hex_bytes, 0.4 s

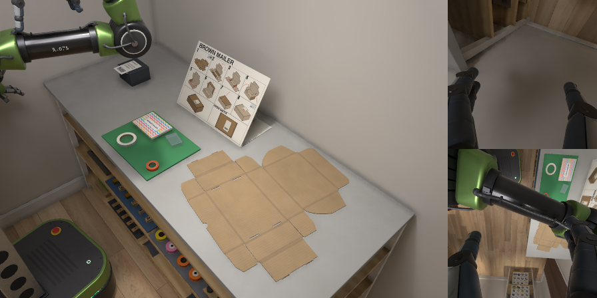R -412 373 868, 0 100 0, 64 0 77, 126, tips 0 -75 146, 12 74 147, -12 74 147. L -975 1006 1390, -6 88 48, -65 33 -69, 126, tips 0 75 145, 12 -74 147, -12 -74 147. Base. Camera 1839, 0 68 73, 100 0 0

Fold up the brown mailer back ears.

7AF76D81DA4B8288560C880086D8008007938008007938007FA75D7E38637F67DD0AF80079380080086D80080086D800800800800
